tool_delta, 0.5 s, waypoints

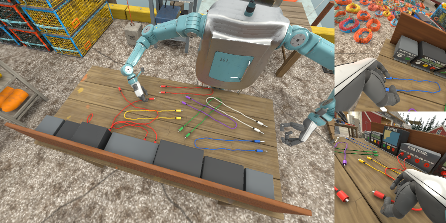R -157 827 608, 45 89 5, 11 0 -99, 14, tips 17 26 106, 17 68 108, 6 44 74. L 526 691 278, -79 56 23, -16 -56 81, 14, tips 17 -26 106, 17 -68 108, 7 -43 74. Base. Camera 1672, -2 86 51, 100 3 0

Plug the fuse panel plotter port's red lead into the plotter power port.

R507500537499500500501t500500500i500500500m500500500 L500500500500500500501t500500500i500500500m500500500 B500500500
